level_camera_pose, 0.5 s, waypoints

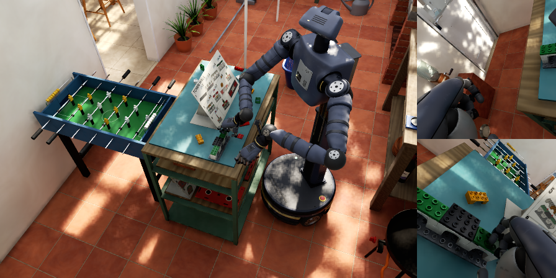R 8 1494 1304, 0 100 0, -89 0 45, 26, tips 16 18 106, 17 75 108, 7 43 74, -10 40 64, -22 40 59. L 96 1404 1045, 0 100 0, 95 0 32, 35, tips 15 -12 111, 15 -81 112, 6 -43 74, -10 -40 66, -21 -39 59. Base. Camera 2437, -5 76 65, 100 7 0
R502873576500600500411500545026t500500500i500500500m500500500r500500500l500500500 L524851511500600500595500532035t500500500i500500500m500500500r500500500l500500500 B500500500

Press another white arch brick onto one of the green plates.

R502880577500600500411500545026r500500501l501499501 L524851511500600500595500532036m500500499r500500499
